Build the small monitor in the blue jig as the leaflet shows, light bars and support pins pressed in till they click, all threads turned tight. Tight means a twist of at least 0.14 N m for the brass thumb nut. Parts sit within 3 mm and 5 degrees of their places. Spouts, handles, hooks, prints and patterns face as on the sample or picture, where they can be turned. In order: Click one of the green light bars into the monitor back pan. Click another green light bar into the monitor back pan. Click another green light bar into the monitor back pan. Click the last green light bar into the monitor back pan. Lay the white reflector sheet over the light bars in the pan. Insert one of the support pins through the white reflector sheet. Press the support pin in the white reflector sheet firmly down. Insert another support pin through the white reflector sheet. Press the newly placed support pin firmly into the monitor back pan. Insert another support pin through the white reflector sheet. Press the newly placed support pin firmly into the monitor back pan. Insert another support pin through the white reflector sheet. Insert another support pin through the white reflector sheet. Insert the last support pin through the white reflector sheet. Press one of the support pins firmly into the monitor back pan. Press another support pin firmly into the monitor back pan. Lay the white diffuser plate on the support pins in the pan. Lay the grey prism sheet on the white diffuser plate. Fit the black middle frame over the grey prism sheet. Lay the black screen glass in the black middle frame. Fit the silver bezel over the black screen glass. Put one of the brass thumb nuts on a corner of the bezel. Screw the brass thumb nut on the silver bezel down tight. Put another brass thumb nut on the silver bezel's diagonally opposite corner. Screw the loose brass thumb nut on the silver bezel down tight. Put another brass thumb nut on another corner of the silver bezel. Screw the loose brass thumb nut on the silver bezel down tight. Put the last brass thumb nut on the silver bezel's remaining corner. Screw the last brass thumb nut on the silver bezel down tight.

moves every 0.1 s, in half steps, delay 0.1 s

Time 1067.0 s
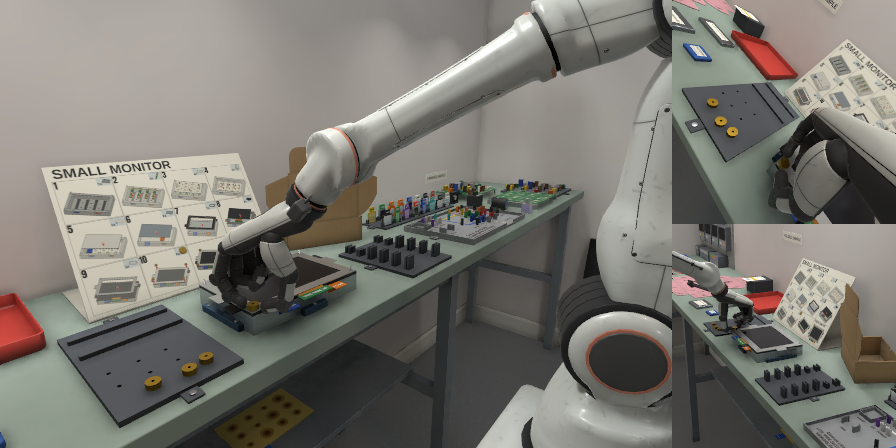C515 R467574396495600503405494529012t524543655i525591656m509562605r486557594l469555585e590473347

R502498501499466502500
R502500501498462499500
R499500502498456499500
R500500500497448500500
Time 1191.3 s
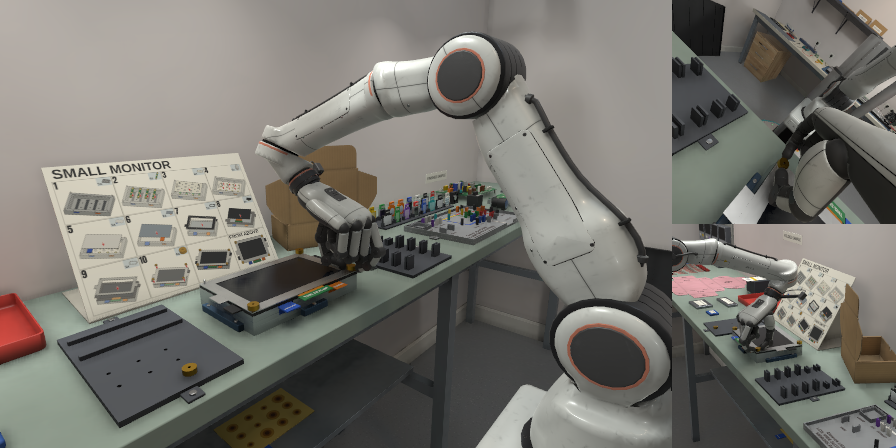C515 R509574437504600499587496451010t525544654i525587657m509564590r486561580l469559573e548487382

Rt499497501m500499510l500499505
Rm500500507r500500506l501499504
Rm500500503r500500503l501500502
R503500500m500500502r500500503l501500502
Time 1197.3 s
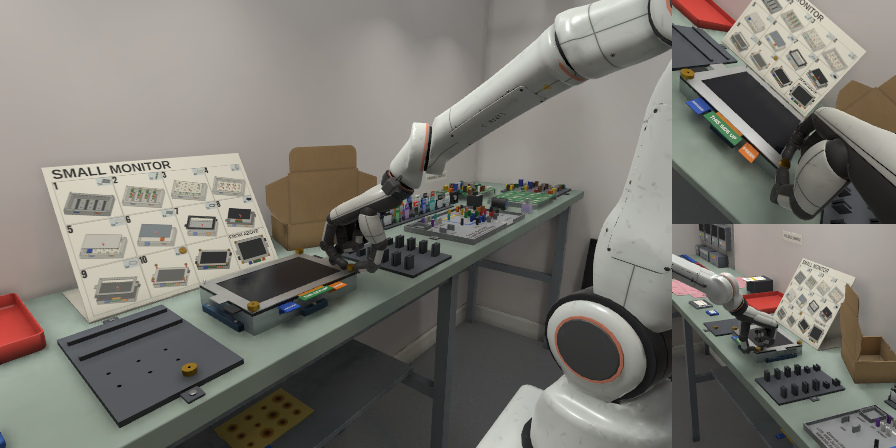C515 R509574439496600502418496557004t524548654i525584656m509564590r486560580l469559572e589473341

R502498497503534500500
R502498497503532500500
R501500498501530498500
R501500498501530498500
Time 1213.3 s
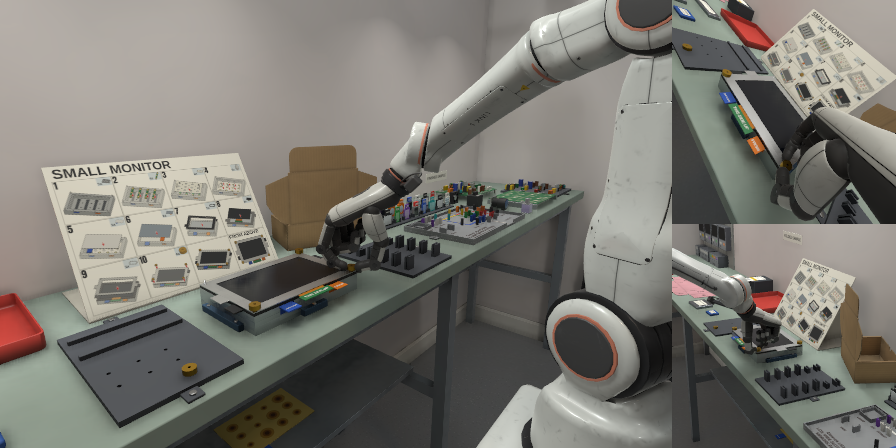C515 R509574439496600501405496530003t524548654i526583656m509562592r486559581l469558574e585473349

R504498501504548501500m500502498r500502498l500501499
R504498501503542500500
R504498501503538500500r500502499
R504498501503536500500
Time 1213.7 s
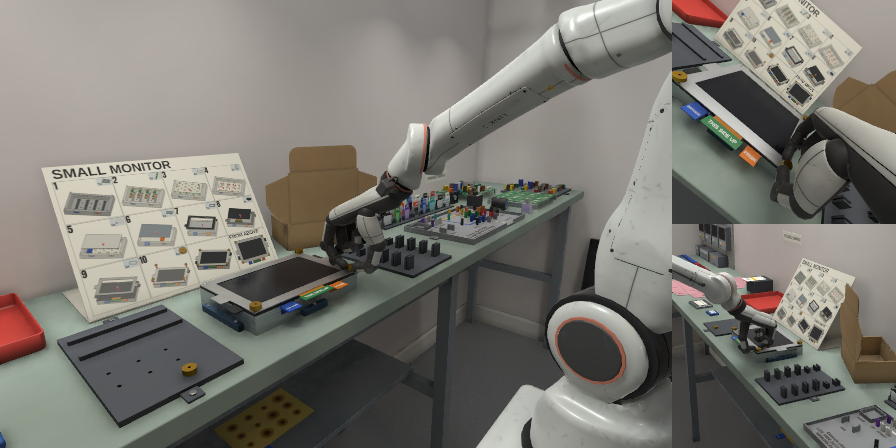C515 R509574438497600503421496562002t525550653i526583656m509564589r486560579l469560572e590474339

R504498501502532501500
R507498500502530501500t501502499
R507500500500532500500
R506500499501532498500t500501500
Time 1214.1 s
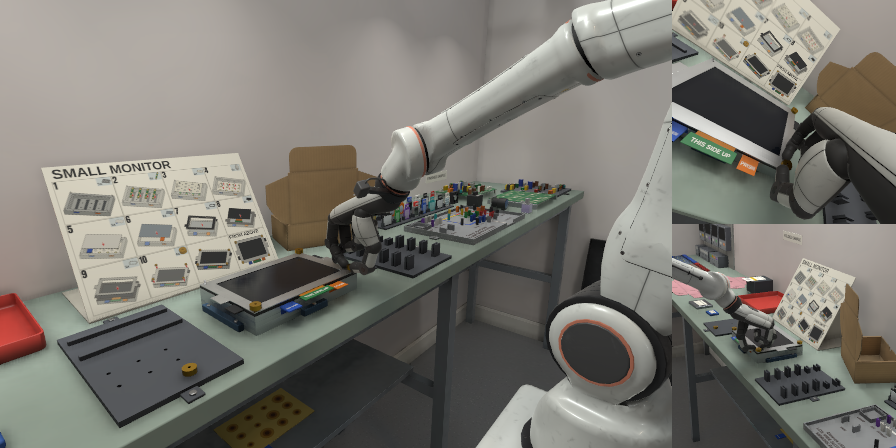C515 R509574439497600504439495579002t526551653i525584656m509564589r486561579l469560572e594474337

R506500499501532498500
R507500498500534500500i501494498
R508500499500540500500
R507500498501548498500
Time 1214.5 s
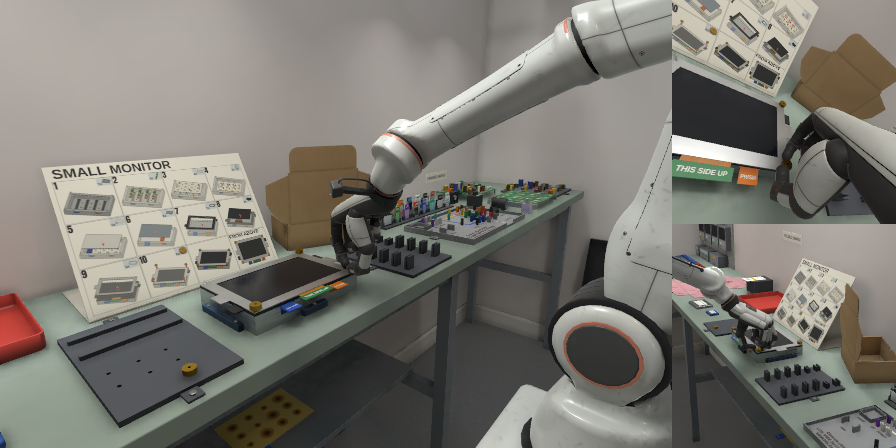C515 R509574439498600504461495592003t526551653i525584657m509564589r486561579l469560572e595474338

R508500496501552498500
R508500496501566498500
R508502496500580500500
R506502495501586498500t499501499
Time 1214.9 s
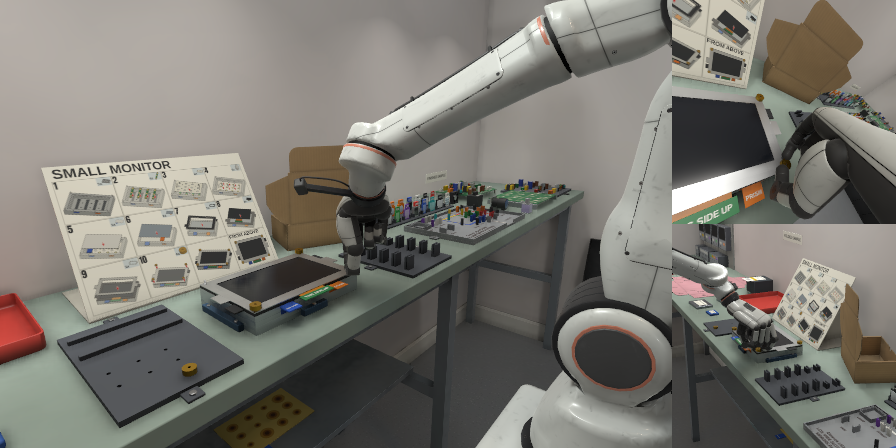C515 R509573439499600505505495600003t526551654i526585657m509564589r486561579l469560572e592473344

R508500493501580498500
R506502492500558497500
R504502495500530497500
Ri501493497
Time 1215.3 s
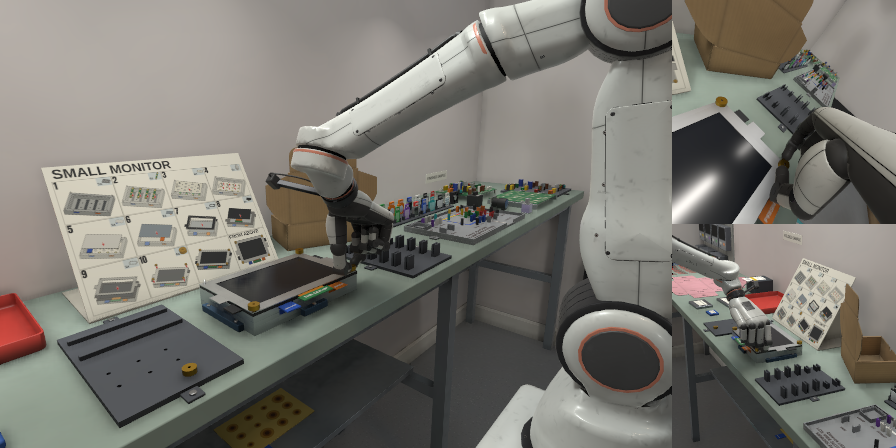C515 R509574438502600505552495585004t525549654i525584657m509564589r486561579l469560572e578473354

hold
hold
R504502495500502500500t500506498i502491495m500499501r500500501l501499501
R504502495500506500500t501515494i503483490m500499503r500499502l501499502
R502502497500524500500t502524488i505475484m500499502
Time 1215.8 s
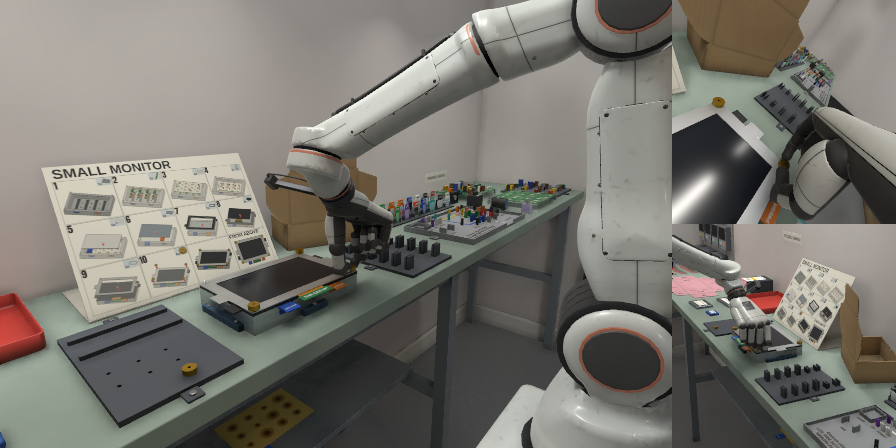C515 R510574438502600505554495584004t525549653i525583656m509564589r486561580l469560573e577473355

R501502496500544500500t503525487i506474483r499500500l501500500
R501500496500562500500t504526487i506473483m500500498r499501498l500500499
R501500496500572500500
R501500496498576499500t505525488m500501498
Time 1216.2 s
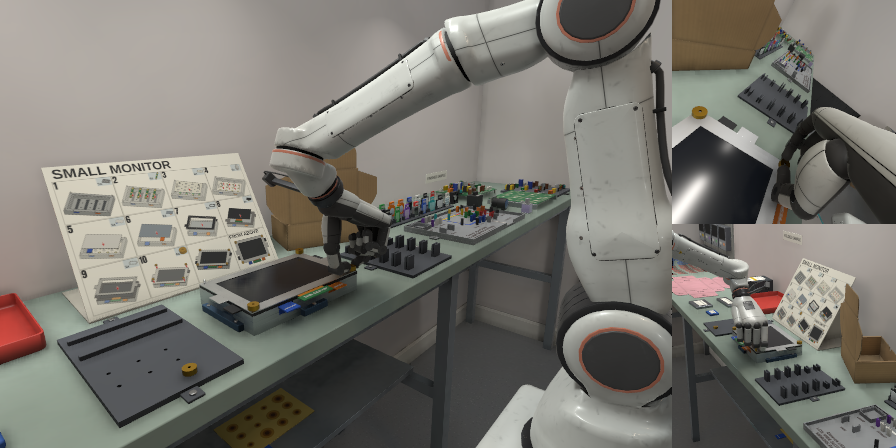C515 R509574438503600504576495564002t524550653i526582656m509563591r485560581l469559573e568475360

R501500496498580499500r500501499l500501499
R501500496498580499500
R501500496500578500500
R501500496499578502500
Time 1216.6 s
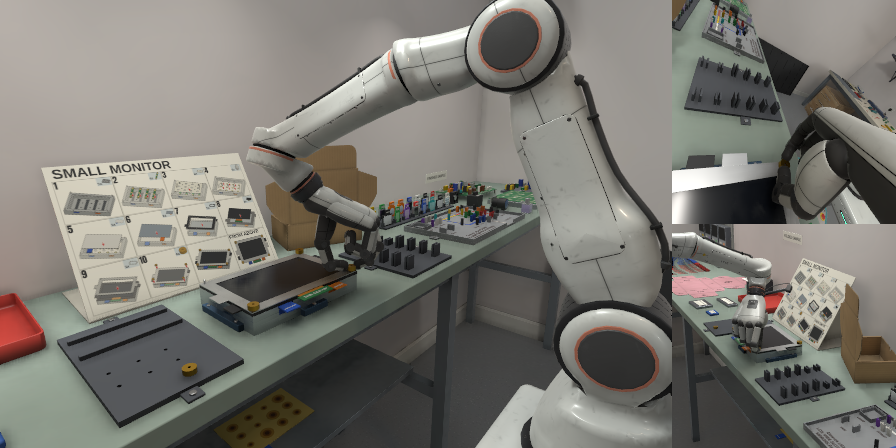C515 R509574438504600502599495512002t522550653i526582656m509564589r485561579l468560572e554480371

R501500496497576500500
R499500494497568500500
R499500494500556500500t506520491i504480488
R499500494500532500500t503507498i501492497
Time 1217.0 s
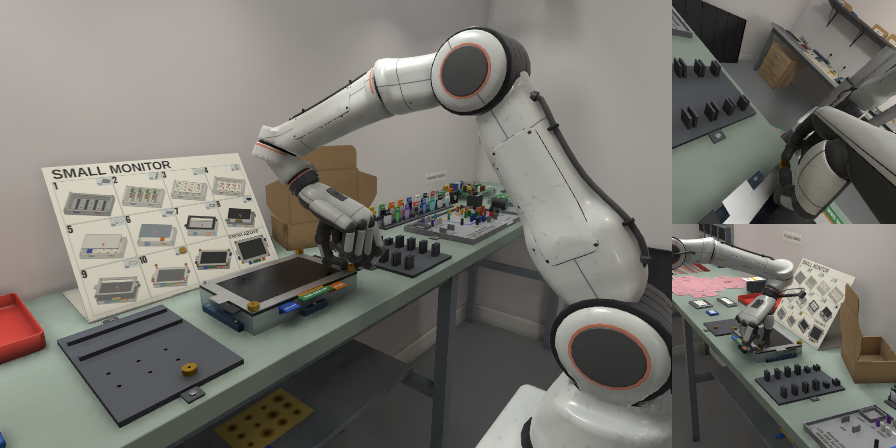C515 R509574438504600499591496458002t520550653i526582656m509564589r486561579l468560572e549486381

Rt502500500i500501500
Rt502499500
Rt503499500i500502500
Rt501498500i500501500
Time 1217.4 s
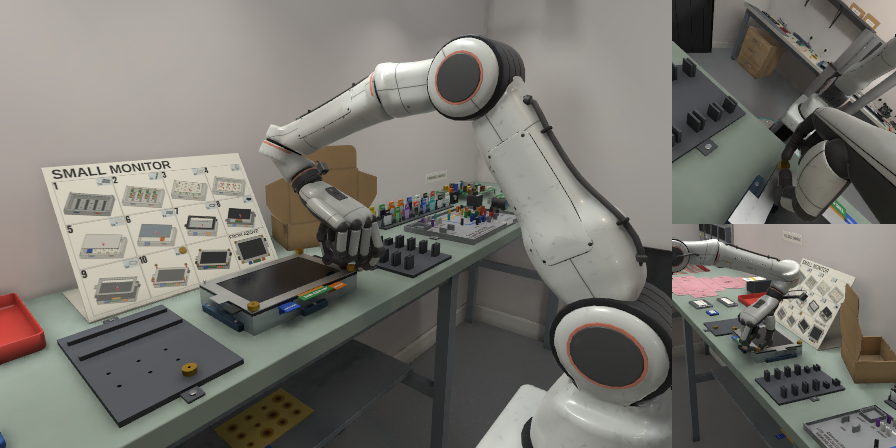C515 R509574438504600498584496446005t520548653i526584657m509564589r486561579l468560572e548487383

Rt501495500i499505499m500499502r500499502l500499502
R503498500t502494501i499506500m500499508l501497506
Rt503496501i499505500m500499508r500497508l501498505
Ri500502500m500500509r500498505l502498507
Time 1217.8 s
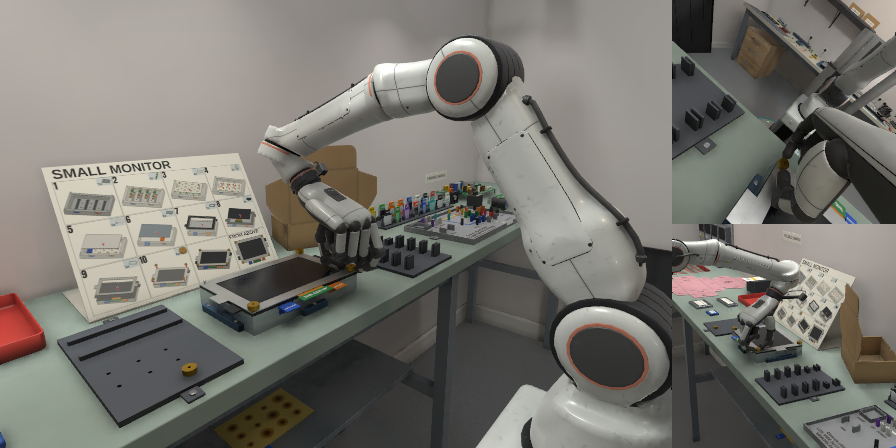C515 R509574437504600498584496446011t522544653i525589656m509563592r486560581l468558574e548487383

R503498500500498500500t503499501m499499508r500496506l501500504
R503498500500478500500i500499500m499499507r500497505l500500504
R503500500500454500500r500498504l500500502
R502500497500432500500m500500502r500500503l501500502
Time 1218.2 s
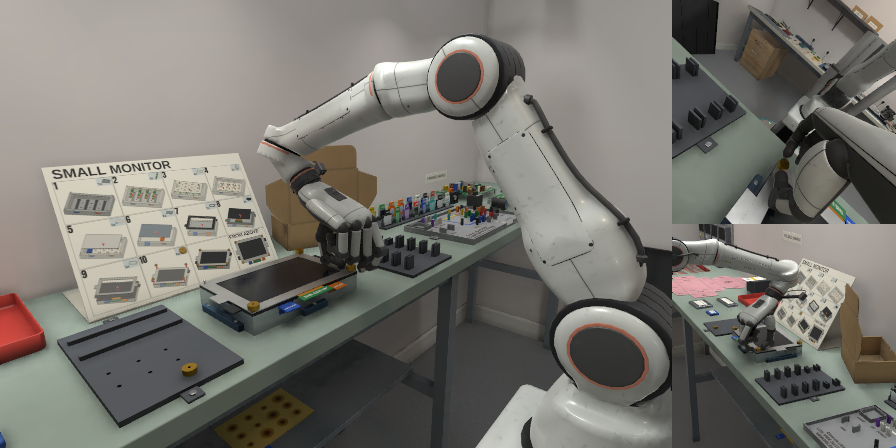C515 R509574438504600499587496452014t525542654i525591656m509562603r486556589l469557581e548486382

R502500497500422500500t499502501i500497500r500502504l501499503
R502498497500428500500t498505501i500495500m500500501
R504498498500442500500i500495500
R504500498501466498500i500495500
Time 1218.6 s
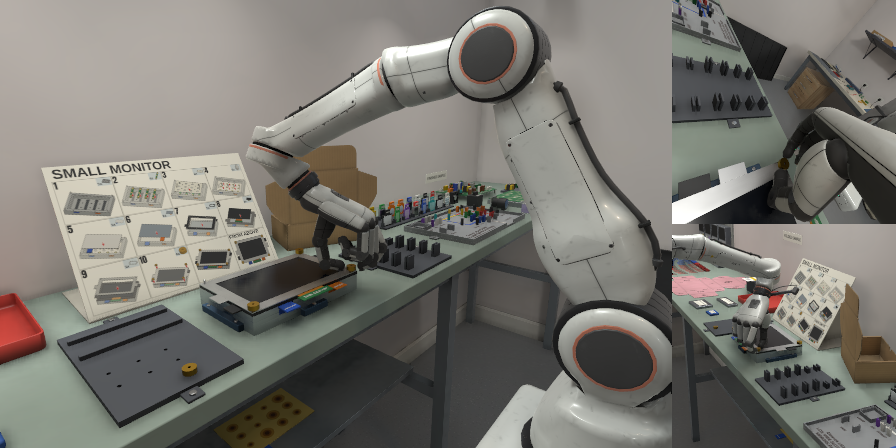C515 R509574437504600500600496502010t525544655i525588657m509562605r486557594l469556584e553481373

Rt500502500i501495500
R500500500t500497500i501495500
R501500498500500500500t500503498i501495497r500500499l501500499
Rt502514493i503485491m500500497r500500496l501500497
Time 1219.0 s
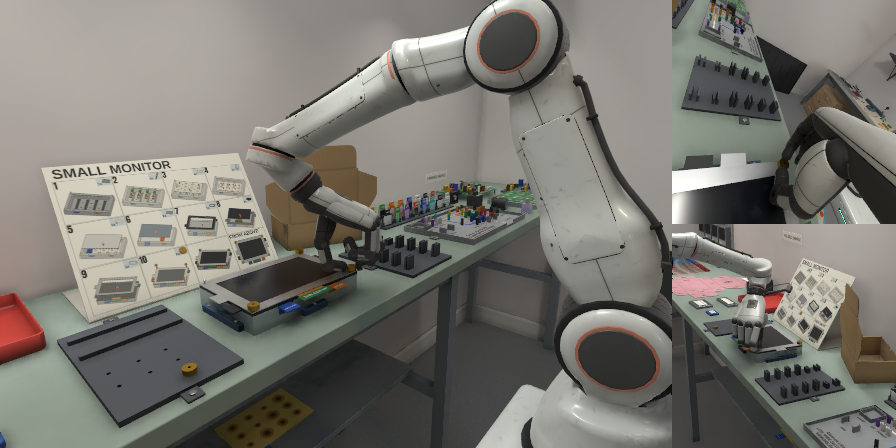C515 R509574437505600502598495517005t524547655i526585658m509561605r486557594l469556585e555480370

R501500498500502500500t503524488i505476485m500500495l501500496
R500500500500508500500t503526487i505475484r500500496
R500498500500526500500t503526487i505474484m500500495r500500496l501501496
R498498499500544500500m500500496r500500496
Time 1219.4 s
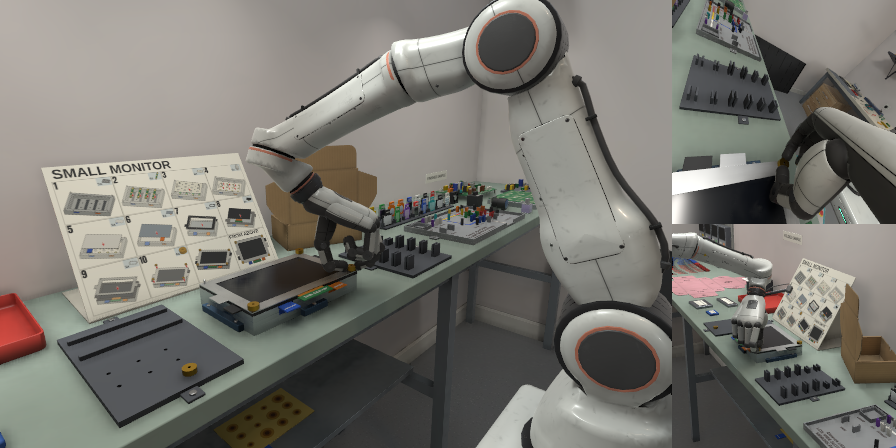C515 R509574437505600501599495515002t525549653i526582656m509562601r486557590l470556581e555480370

R500498500500560500500m500500496r500501496l501501497
R500498500500572500500i505474484m500500496r500501496l500501497
R498500499499568502500m500500496r500501496l500501497
R500500497499552502500m500500496r500501496l500501497
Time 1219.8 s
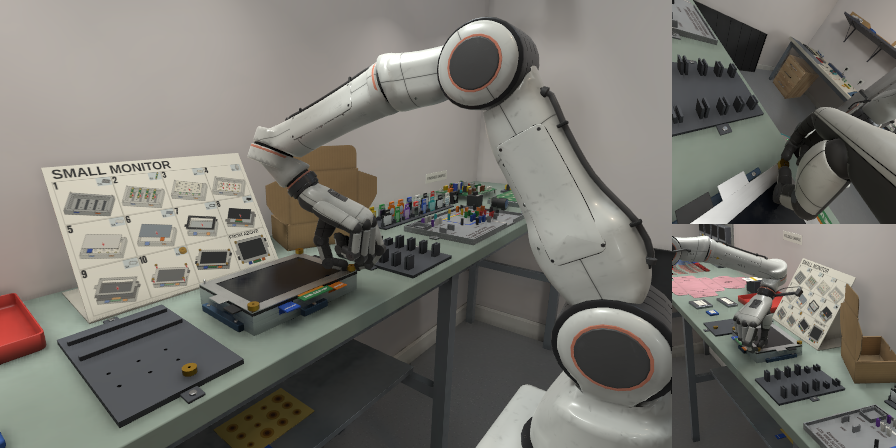C515 R509574438505600500596495471000t520550653i527582656m509562596r486557585l470558577e549485378

R499498494499530502500t511525487i505475485m500501496r499501497l500501497
hold
Rm500502498r499502498l500501498
hold
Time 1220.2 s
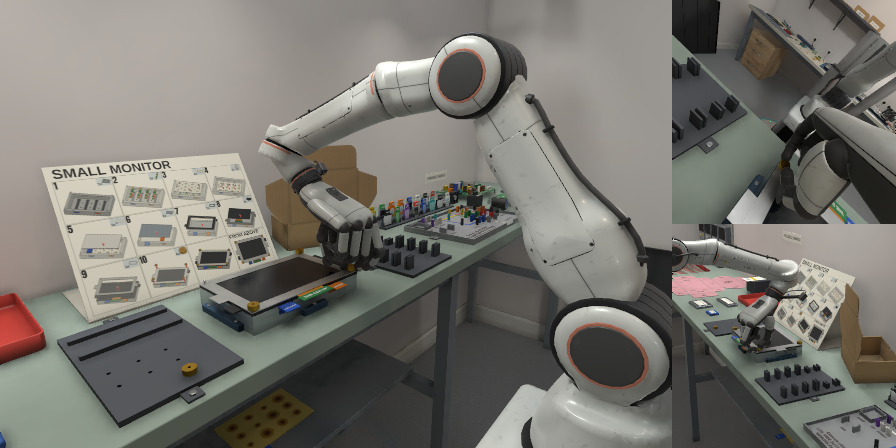C515 R509574438503600499586496448000t517551653i526581655m509562591r486558581l469559574e549487383

Rt510519491i503481490
Rt504507497i501493497m500499500r500499500l500500501
Rt499499500i498501500m500499501r500499501
Rt498498500i493502500r500499501
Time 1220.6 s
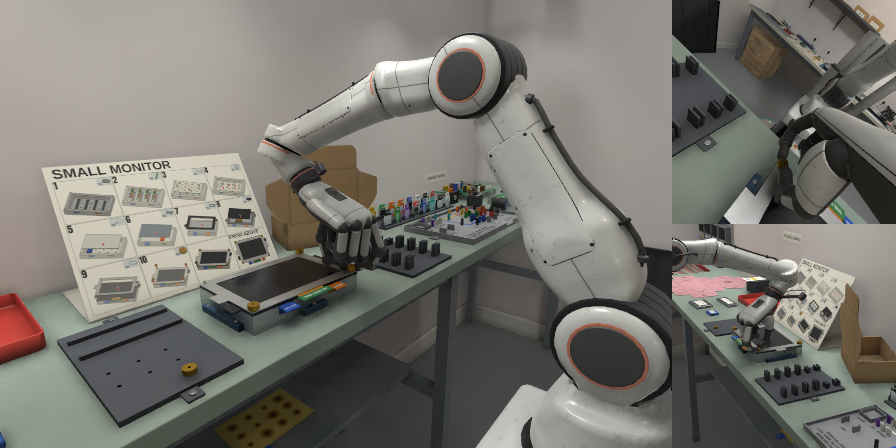C515 R509574437503600498586496448001t519551653i531582656m509563590r486559580l469560573e549486383

Rt499498500i498501499
Rt499498500i499501499
Rt501494500i499506499m500499502r500499502l501499501
Rt504493501i498508500m500499508r500499506l501497504
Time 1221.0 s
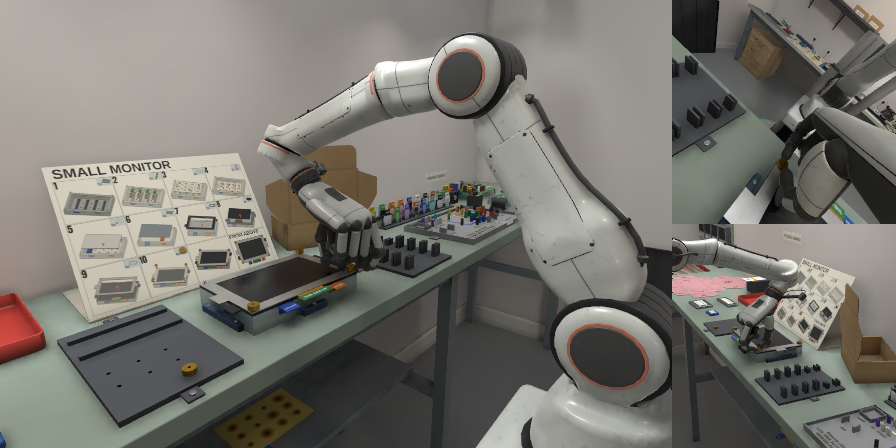C515 R509574437503600498585496448005t517548653i526585656m509563591r486558581l468560574e549487383

Rt506495501i498507500m500500509r500499505l502495505
Ri499503500m500500509l501498507
Rt503499501m500500507r500501505
Rt502500501m500500505r500501505l500501504
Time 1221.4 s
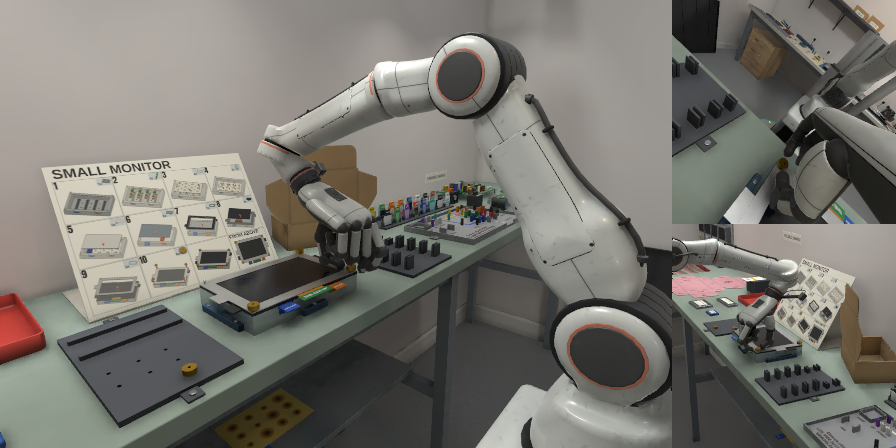C515 R509574437503600498586496448014t522542654i524593656m509562600r486557587l470555579e549487383

R503498500t502500501i500499501r500501505
R503494500m500500502r500500503l500500502
R500488497500498500500r500499502
R491480486500488500500m500500501r500499502l501499502
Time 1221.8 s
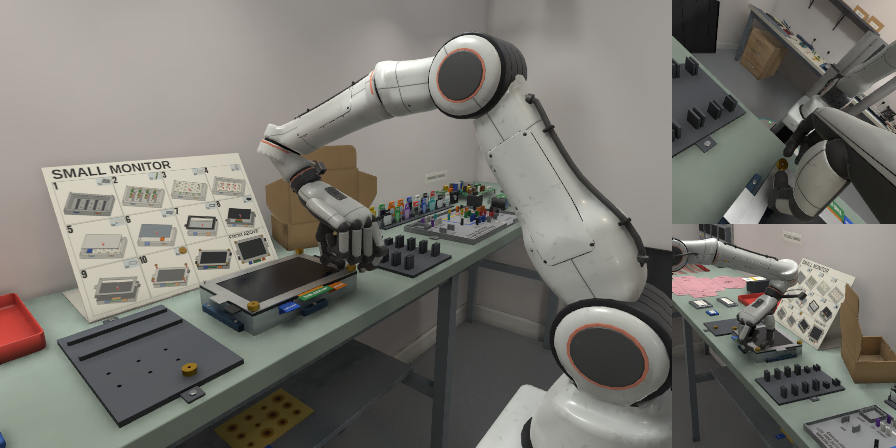C515 R509573437503600498586496449014t525542655i525592657m509562605r486558593l469556583e549486383

R479476467500478500500
R463476446500464500500
R451482432500450500500
R445486423501444498500
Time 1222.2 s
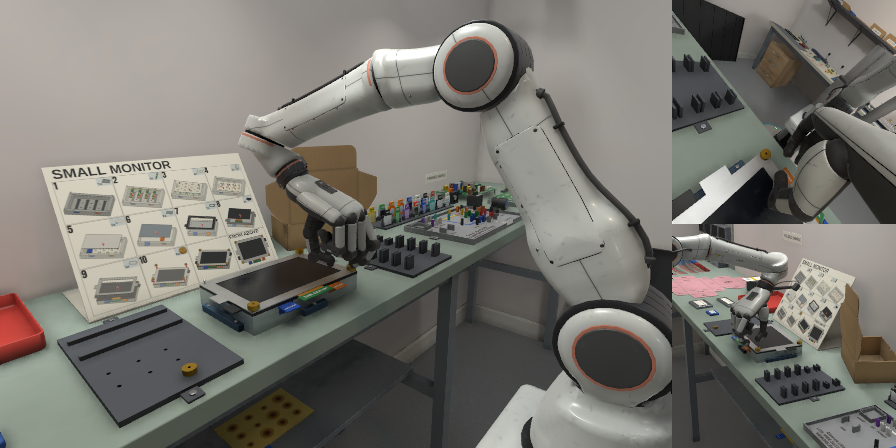C515 R502569429504600499595496468014t525542655i525592657m509561605r486557594l470555585e548484377

R444488421500444500500
R445490423499446502500
R445494423499444502500
R447498424500444503500
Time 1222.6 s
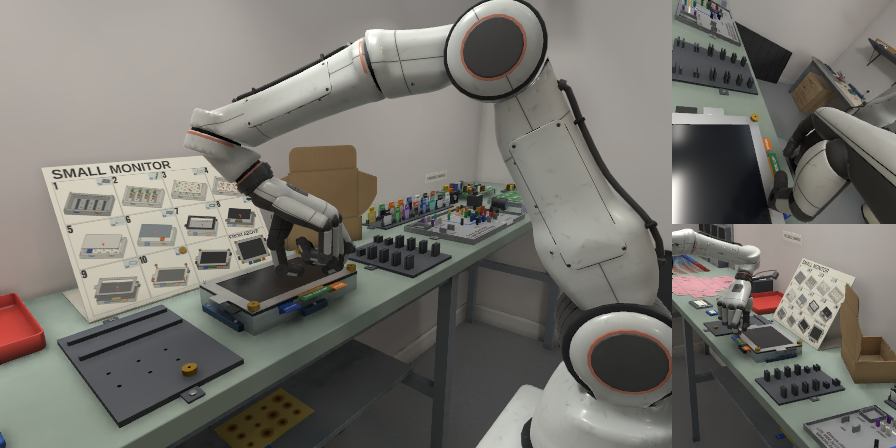C515 R489567412504600501599496511014t525542655i525592657m509561605r486557594l470555585e548482366

R445498423500444503500
R445500423499446502500
R446502425499446502500
R446506425498444503500
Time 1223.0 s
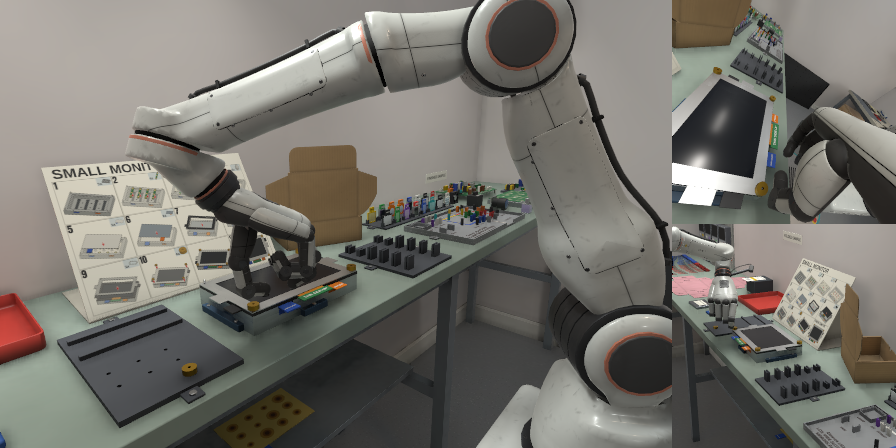C515 R476567394504600503585495552014t525542655i525592657m509561605r486557594l470555585e548481357

R448508425498446503500
R447510424498444503500
R446514425498444503500
R447518427498446503500
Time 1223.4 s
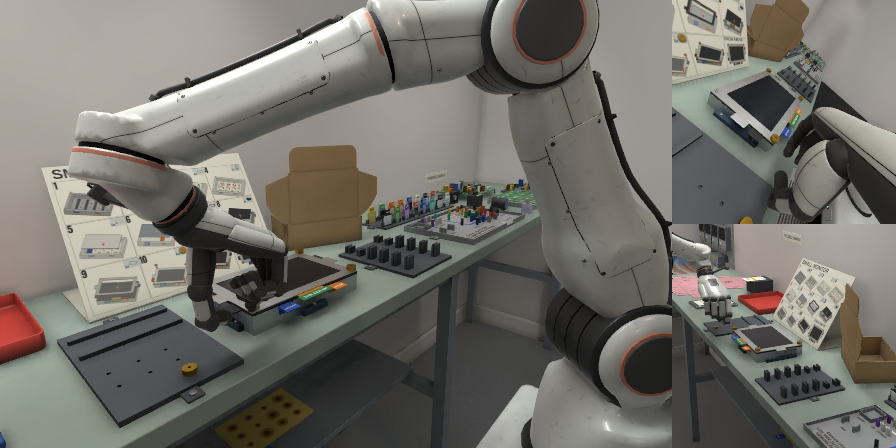C515 R464569378502600503556496583014t525542655i525592657m509561605r486557594l470555585e548480350

R452520433498450503500
R464516451498462503500
R478510472498476503500
R491504488498488503500
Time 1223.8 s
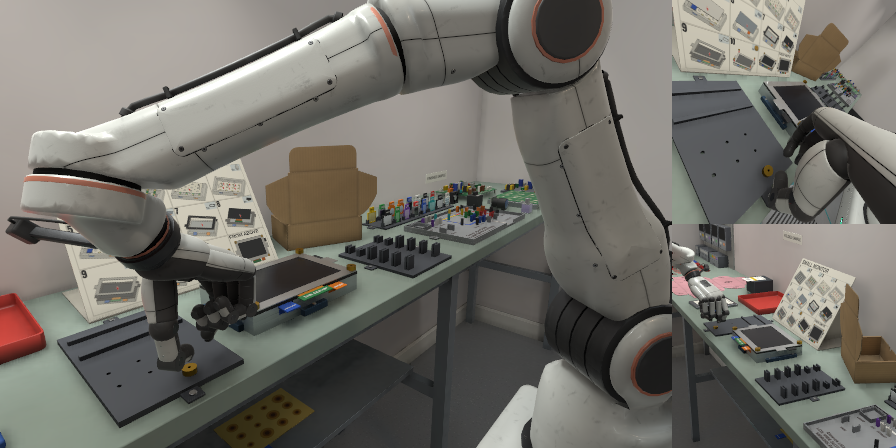C515 R454573365501600504526496597014t525542655i525592657m509561605r486557594l470555585e547481345

hold
hold
R502498501
R502498501
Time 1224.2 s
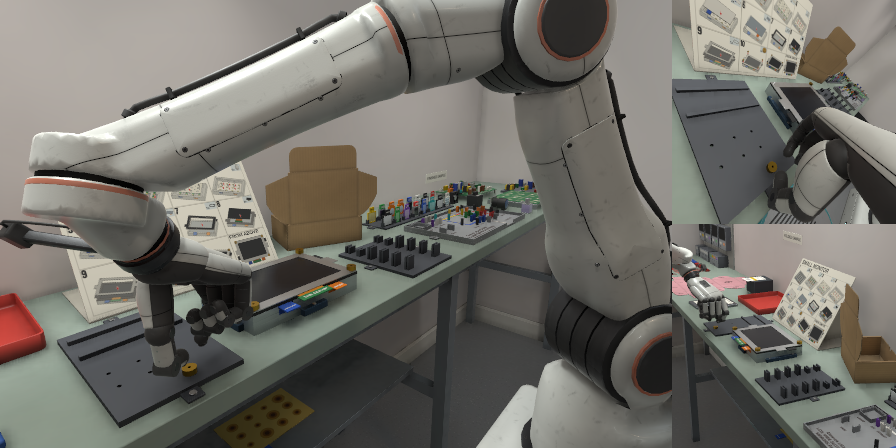C515 R453574364500600503522497597014t525542655i525592657m509561605r486557594l470555585e548480344

hold
hold
R502498504
hold
R502498501
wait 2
R496520502501500498500
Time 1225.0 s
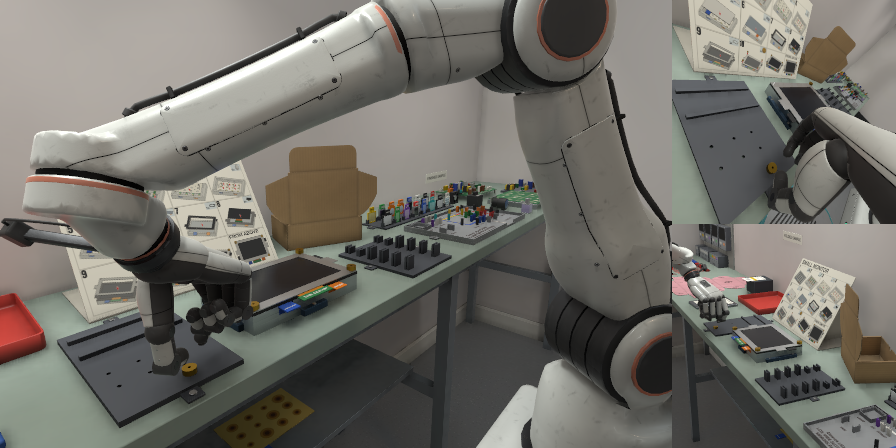C515 R453574364500600503523497597014t525542655i525592657m509561605r486557594l470555585e548480344

R492540504
R493540502
R499526502t500502500i500497500
R502514501t500505500i501494500
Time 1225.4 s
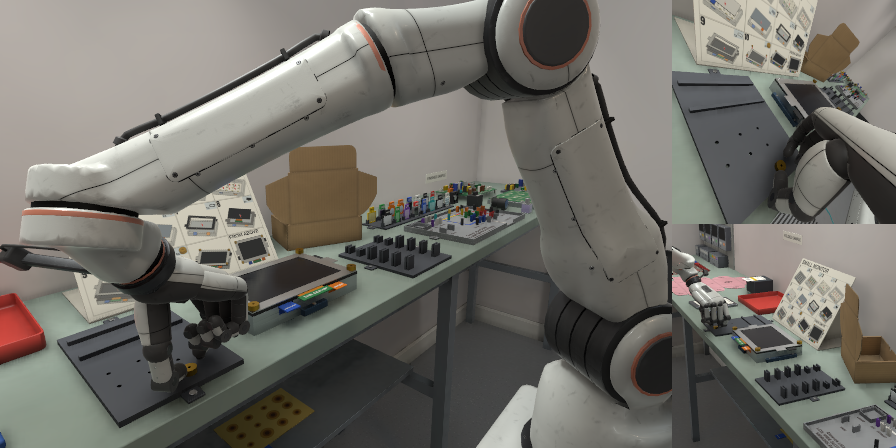C515 R451580364501600503523496597014t525542655i525592657m509561605r486557594l470555585e544482344

R502508501
Ri501495500
Rt500502500i500495500
Ri500495500
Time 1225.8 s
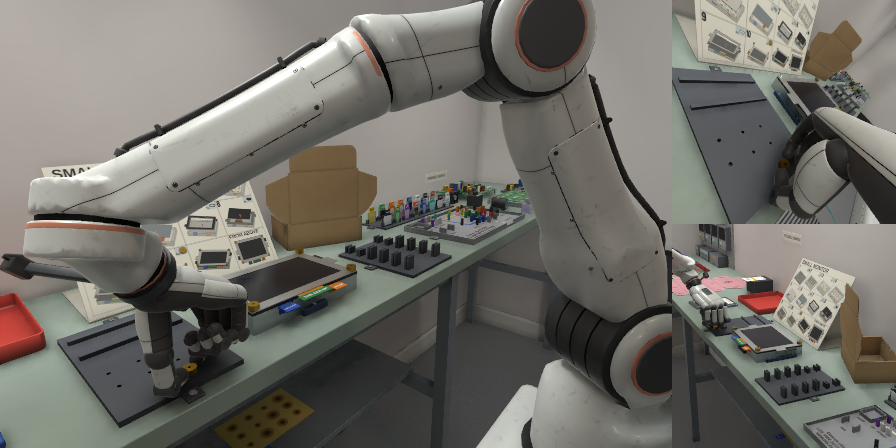C515 R451582365500600503523497597007t525546655i526586657m509561605r486557594l470555585e544482344

Rt500498500i499500500
Rt500500499i500499499m500500499r500500498l500501499
R503498500t500502499i500498499m500499495r500500496l501500496
R504492501r500500496
